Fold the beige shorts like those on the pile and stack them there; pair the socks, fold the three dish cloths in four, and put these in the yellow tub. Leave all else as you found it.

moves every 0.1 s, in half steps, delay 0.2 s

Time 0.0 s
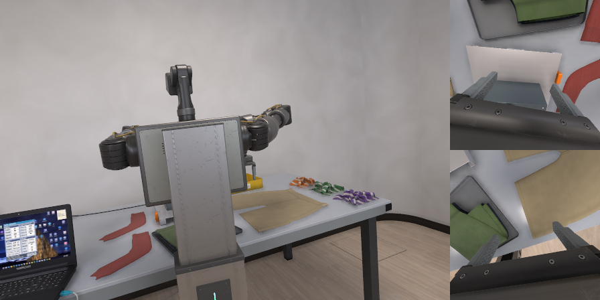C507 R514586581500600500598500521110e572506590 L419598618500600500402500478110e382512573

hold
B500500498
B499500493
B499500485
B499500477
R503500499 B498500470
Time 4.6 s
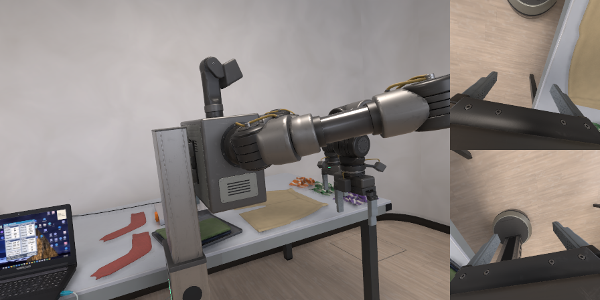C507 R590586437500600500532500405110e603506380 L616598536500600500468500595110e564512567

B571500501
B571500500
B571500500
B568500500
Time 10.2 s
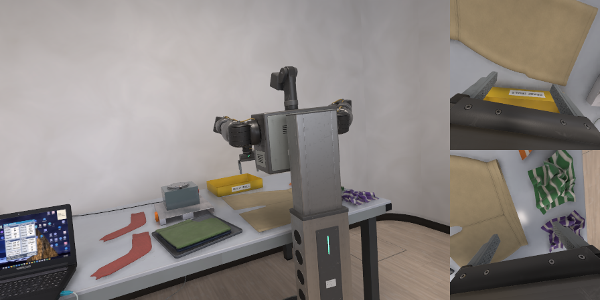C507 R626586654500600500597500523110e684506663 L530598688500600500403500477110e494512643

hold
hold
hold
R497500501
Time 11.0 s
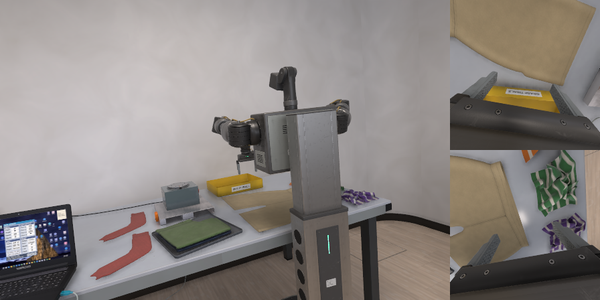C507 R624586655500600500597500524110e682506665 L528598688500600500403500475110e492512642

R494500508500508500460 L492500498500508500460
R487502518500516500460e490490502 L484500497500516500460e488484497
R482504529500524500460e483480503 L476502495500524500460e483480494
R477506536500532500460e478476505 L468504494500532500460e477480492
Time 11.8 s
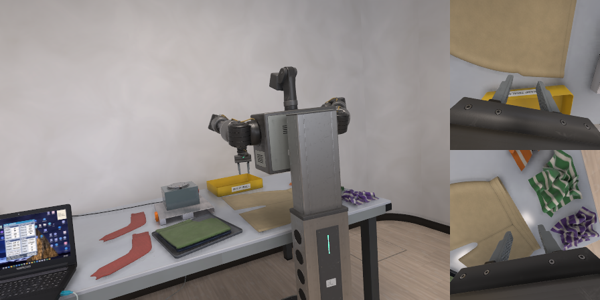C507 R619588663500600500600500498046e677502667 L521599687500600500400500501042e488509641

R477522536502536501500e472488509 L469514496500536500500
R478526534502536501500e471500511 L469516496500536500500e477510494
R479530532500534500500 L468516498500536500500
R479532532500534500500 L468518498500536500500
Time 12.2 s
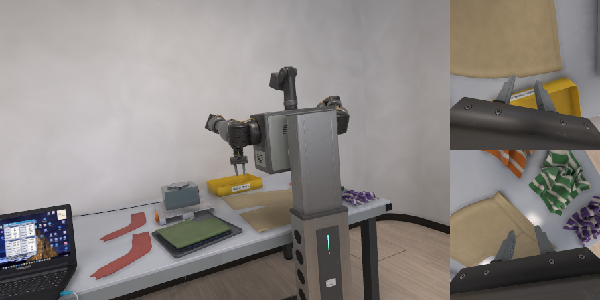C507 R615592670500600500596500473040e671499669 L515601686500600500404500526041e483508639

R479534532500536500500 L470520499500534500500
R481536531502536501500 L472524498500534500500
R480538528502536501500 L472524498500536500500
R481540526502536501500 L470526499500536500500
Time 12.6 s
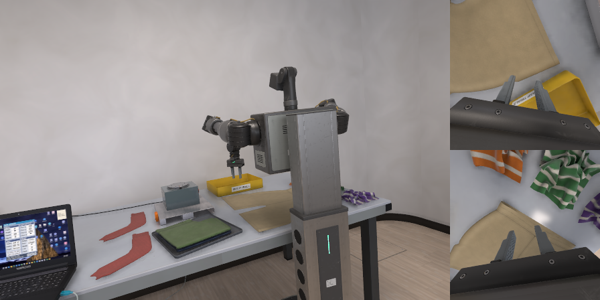C507 R610599677501600499587499450040e665504671 L508605686500600500413500549041e479510638

R480542528500536500500 L470526499500536500500
R480542528500536500500 L471528502500536500500
R481542526500536500500 L472528503500536500500
R482544525502534501500 L472530503500536500500
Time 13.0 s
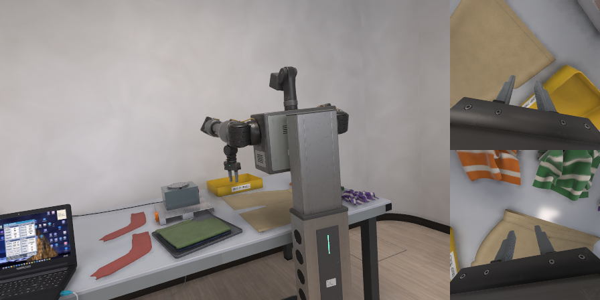C507 R606607683500600499572499430040e661510674 L502611686500600500428500570041e477512637

R483548523502536501500 L472534503502536501500e490528498
R483552523502536501500 L471542504502536501500e492536498
R483560523502536501500 L474554508500536500500e499550502
R484566521500534500500 L474562512500534500500e506556505
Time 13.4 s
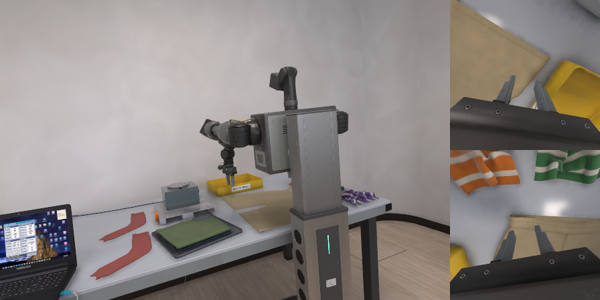C507 R603616688500600500552500414040e656518676 L497617686500600500448500586041e476515637

R487558514500528500500 L480556510500526500500e509550504
R490542511502520501500 L485540508502520501500
R496522505502510501500 L494518504
L498506499
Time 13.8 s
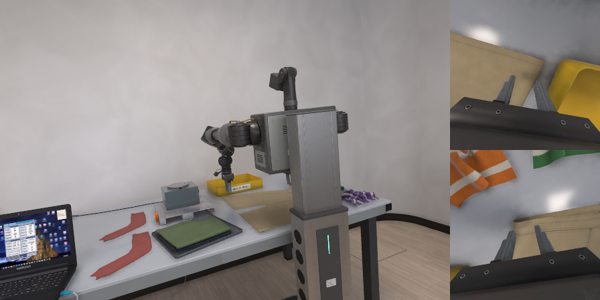C507 R600628691500600499532499405040e650527676 L492628688500600500467501595041e476526637

L500498500500500500500
hold
hold
R501504498 L500506500
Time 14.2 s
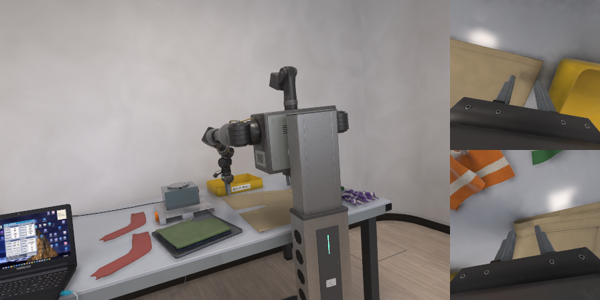C507 R599630692500600500529500404040e649530676 L491630689500600500471500596041e477528638

R500514496 L500514500
R500522491 L500522500
R500524491 L499526502
R501520494 L499522502
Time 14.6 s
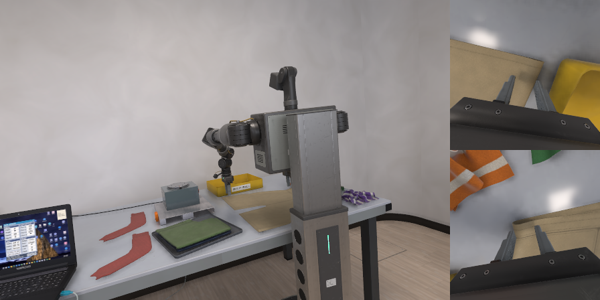C507 R599632691500600500529500404040e649530676 L491632689500600500471500596041e477529638

R501512498 L500514500
R501508498 L501508498
R499506497 L501506498
R499506497 L500506500
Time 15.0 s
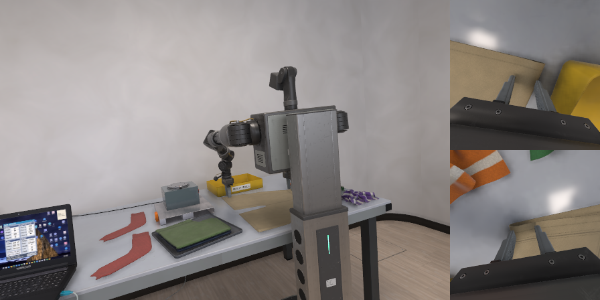C507 R599635690500600500529500404040e649533676 L491636689500600500470500596041e479532638

R500506500 L500506500
R500506500 L500506500
R500504500 L500506500
R500504500 L500506500
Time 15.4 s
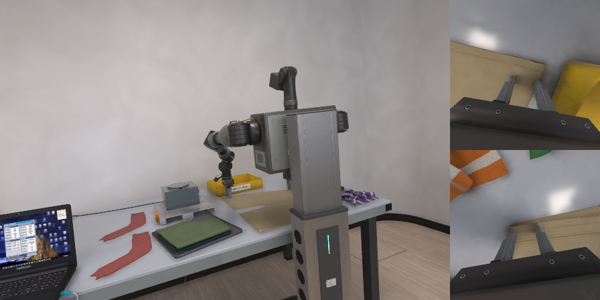C507 R599637690500600500529500404040e649534676 L491637689500600500471500596041e479533638

R500506500 L498506499
L500504500
hold
hold
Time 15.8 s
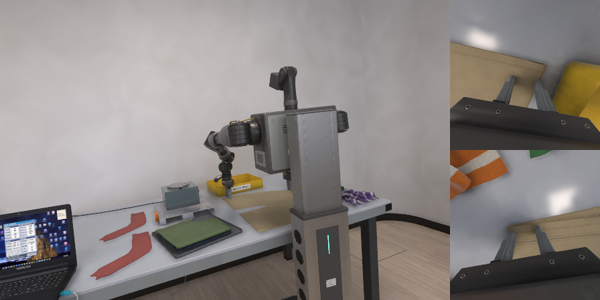C507 R599638690500600500529500404040e648535676 L491638689500600500471500596041e480534638

R500502500 L500504500
R500504500
L500504500
R500504500 L500506500
hold
R500506500
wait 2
R500504500500500500490 L500506500500500500490
R500506500500500500490 L500506500500500500490
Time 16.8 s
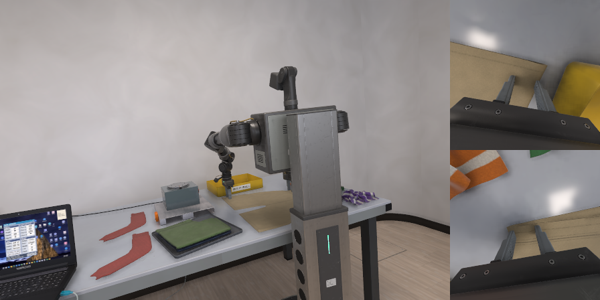C507 R599638690500600500529500404040e648535676 L491638689500600500470500596040e480534638

R500506500500500500490 L500508500500500500490
R499504502500500500490 L497506501500500500490
R499506502500500500490 L497506501500500500490
R499506502498500499490 L497508501500500500490
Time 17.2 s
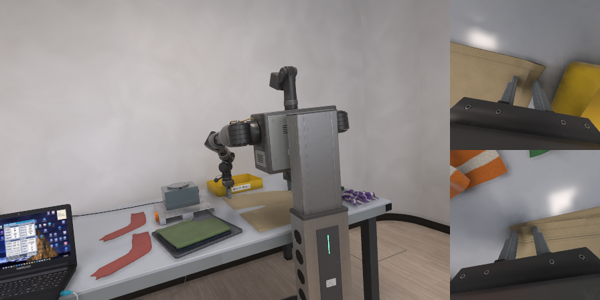C507 R599638690500600500530500404024e648535676 L492638689500600500471500596031e480534638

R500506500498500499490 L499508502500500500490
R502506501500500500494 L499506502500500500490
R502506501500500500494 L497506501500500500494
L497508501502500501494
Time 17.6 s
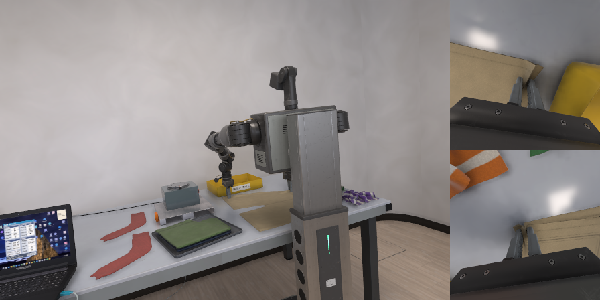C507 R599638690500600500530500404009e648535676 L492638689500600500471501596012e480535638

hold
L497506501
hold
hold
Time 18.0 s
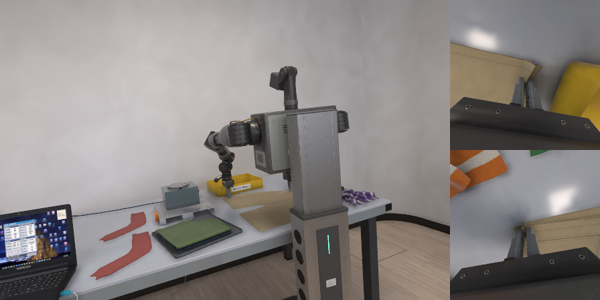C507 R599638690499600500530501404008e648535676 L492638689500600500471500596007e480534638

hold
L497508501
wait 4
L497506501
hold
hold
R503500499499500497500 L500494496
R503494497 L501478487e477490494
R503484493 L506458478e461474489
R504474491 L507442470
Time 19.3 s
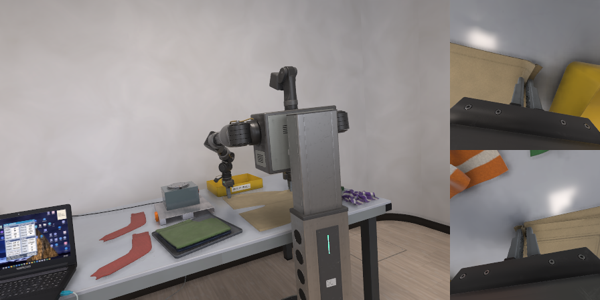C507 R599638690500600500530500404008e648534676 L492637688500600500471500596006e477533637

R505468489 L512436464499500502500
R505468489 L513434462
R505472489 L512440459
R503472488 L510442459498500499500
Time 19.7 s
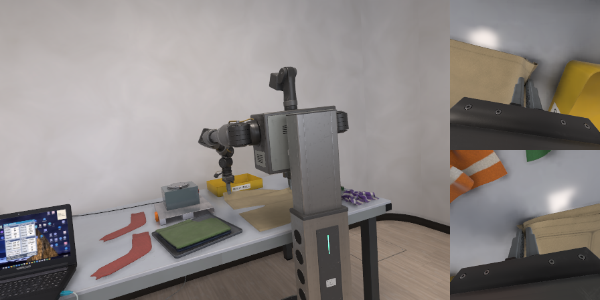C507 R600633689500600500530500404006e650532676 L493628683500600501471499596006e471527635

R503472488 L513446458
R504472486 L515444454
R505474485 L514448451e479456484
R507476485 L516448450e480450482
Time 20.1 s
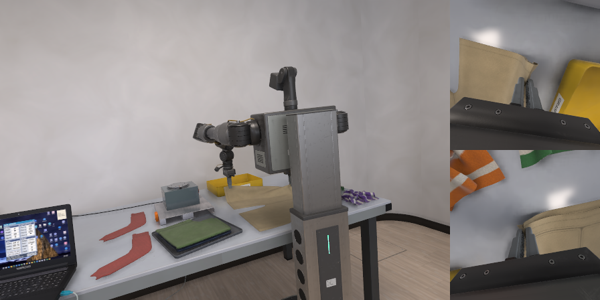C507 R600628686500600500530500404006e652528676 L496616675500600500471500596006e464518631

R504476486 L515452448e481454480
R504478486 L516454446
R504478486 L516454446
R505478485 L517456444
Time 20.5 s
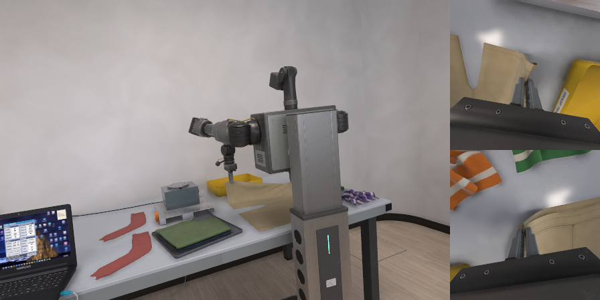C507 R601623683500600500530500404006e654525676 L499606665499600500471500596006e460510627

R506480483 L519460440
R505482485 L518462442
R503490488 L511476461
hold
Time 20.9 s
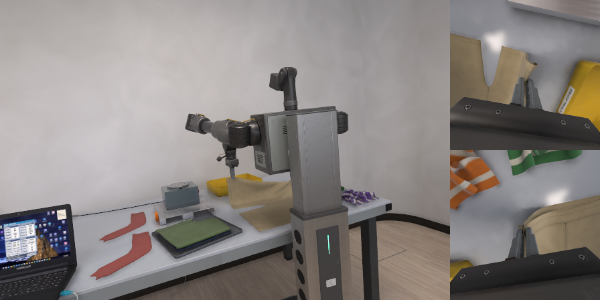C507 R602618680500600500530500404006e656522676 L502597654499600500471500596006e456504623

R500500500
hold
hold
hold
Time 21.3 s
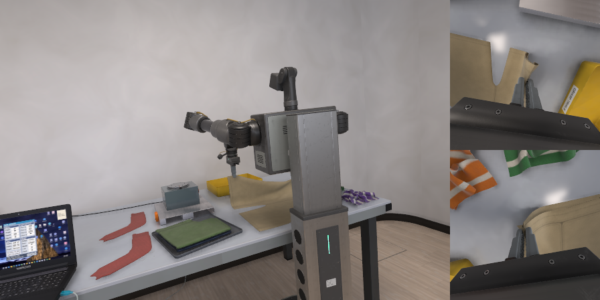C507 R603617679500600500530500404006e657521675 L504594649500600500471500596006e455502622

hold
hold
L500500500500500500490
hold
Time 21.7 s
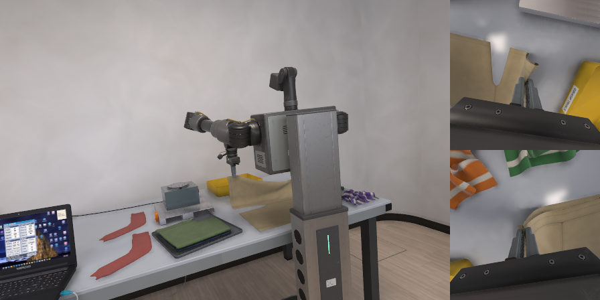C507 R603617679500600500530500404006e657521675 L504594649500600500471500596006e455502622

hold
hold
hold
hold
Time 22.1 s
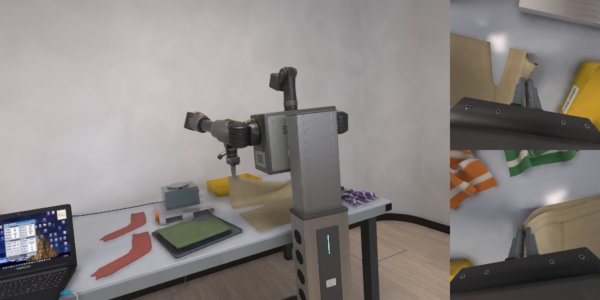C507 R603617679500600500530500404006e657521675 L504594649500600500471500596005e455502622

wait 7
B495500500
B484500499
B469500499
B455500498
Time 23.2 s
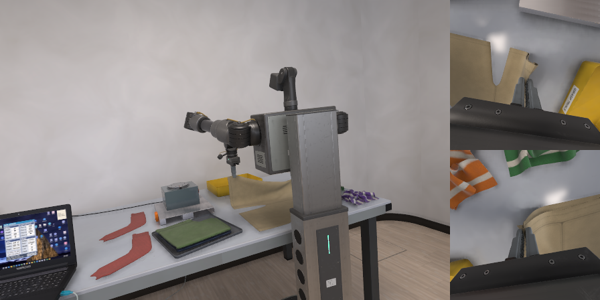C507 R603617679500600500530500404006e657521675 L504594649500600499471500596005e455502621

B445500498
B440500497
B438500497
B442500497
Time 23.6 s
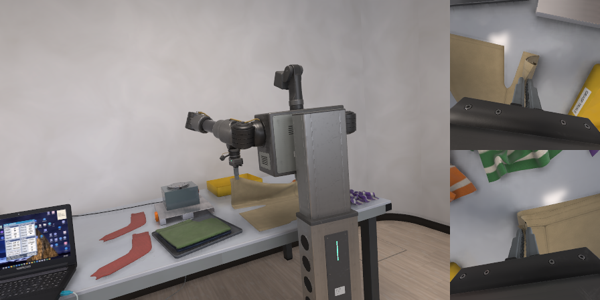C507 R607617663500600500529499404006e662521658 L508594633500600499471501596005e460502606

B448500498
B459500498
B473500499
hold
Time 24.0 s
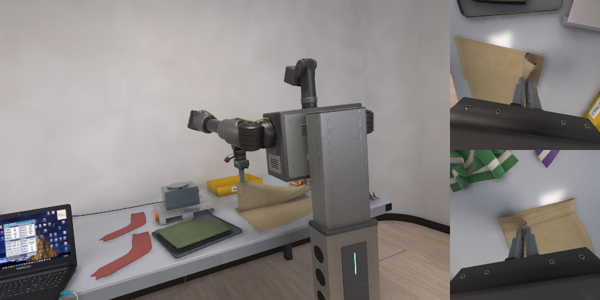C507 R614617638500600500528500404006e668521634 L515594610500600500472500596005e466502583

hold
hold
hold
hold
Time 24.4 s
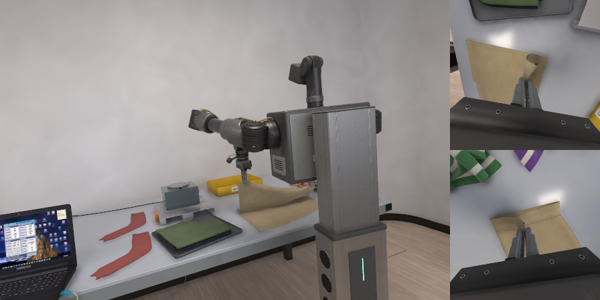C507 R616617631500600500528500404006e670521627 L517594603500600500472500596005e468502577

hold
hold
hold
hold
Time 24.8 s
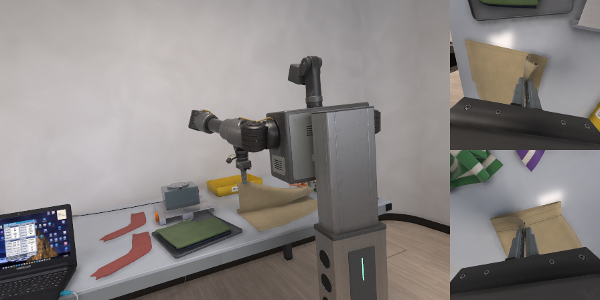C507 R616617632500600500528500404006e670521628 L517594603500600500472500596005e468502577

hold
hold
R503502495500498500500 L505506485500498500500
R504506491 L510516474501496498500
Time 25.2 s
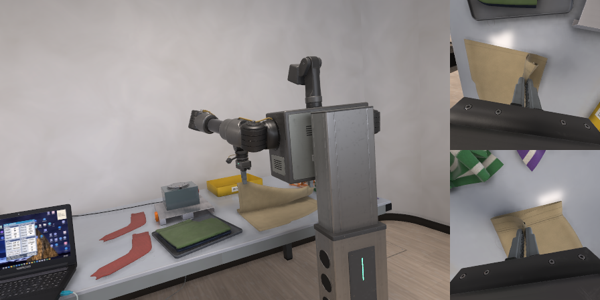C507 R616617632500600500528500404006e670521628 L517594604500600500472500596005e468502577

R505512485500498500500 L516528457
R507514479 L519534445
R508518477 L520538439
R510518478 L522540439
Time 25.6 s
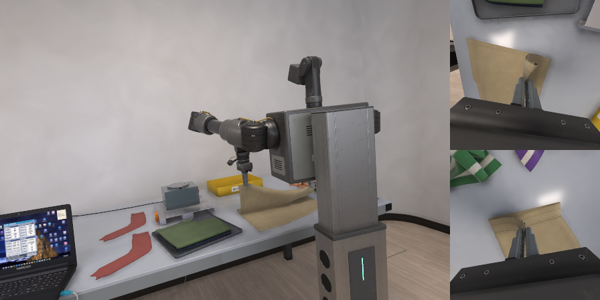C507 R617618631500600500529500404006e671522627 L518597599500600500470500595005e467504577

R507518479 L520540443
R507518481 L519542445
R507520481 L518544447e520534518
R508520482 L518546447
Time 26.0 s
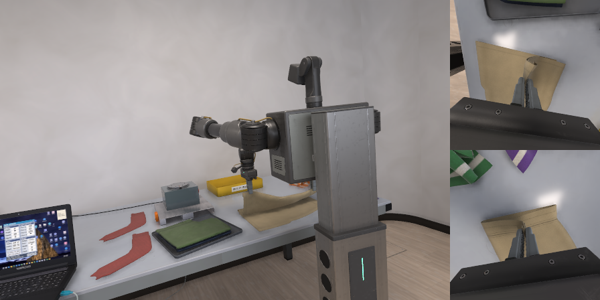C507 R618622626500600500529500404006e672525627 L523605587500600500470500596005e468511579

R508520482 L519546449
R508522484 L517546453
R506522483 L517546455
R507522485 L514548456
